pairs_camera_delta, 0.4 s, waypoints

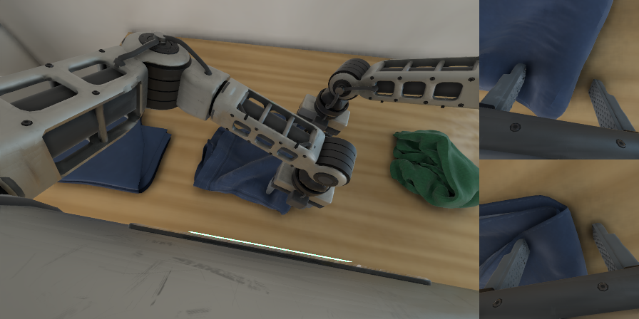R 189 -69 584, -12 42 90, 91 41 -7, 78. L 115 91 500, -12 42 90, 91 41 -7, 78. Base. Head 10 62. Camera 502, 0 -47 -88

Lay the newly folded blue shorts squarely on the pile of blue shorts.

R: position x=-4 y=-1 z=+1 rotation rx=+0.0 ry=-0.2 rz=+0.1 grip=-11 | L: position x=-5 y=-2 z=+1 rotation rx=+0.0 ry=-0.3 rz=+0.1 grip=-12 | base forward=+0 left=+0 turn_left=+0.0 | head pan=+0.1 tilt=-0.1
